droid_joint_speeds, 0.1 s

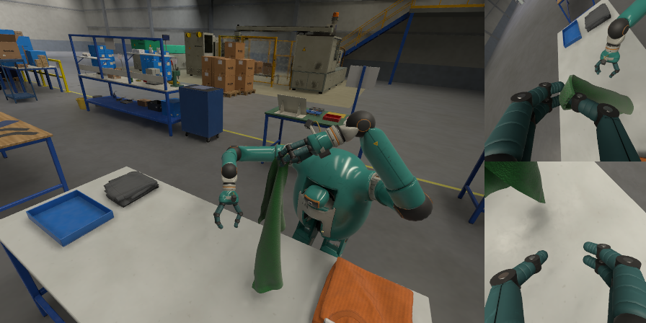R joints 70 69 -46 104 87 -66 71, 549 -187 208, 37 41 -83, 89 -42 18, 54, tips 0 -36 146, 12 36 147, -12 35 146. L joints 113 52 -36 81 93 -83 55, 532 35 599, 52 -64 -57, -79 -11 -60, 0, tips 0 5 141, 12 -9 145, -12 -8 145. Torso joints 470. Base. Camera 1074 386 909, -64 -62 -45, -71 70 5

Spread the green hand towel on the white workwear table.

[-0.13, 0.15, 0.12, 0.21, -0.06, 0.21, 0.36, 0.61, 0.000, 0.036, -0.012, 0.000, -0.021, 0.000, 0.000, -0.031, -0.010, -0.09, 0.05, 0.00, 0.14, -0.20, 0.20, -0.14, 1.00, 0.000, 0.000, 0.000, 0.000, 0.000, 0.000, 0.000, 0.000, 0.000, 0.000, 0.000, 0.000, 0.00]
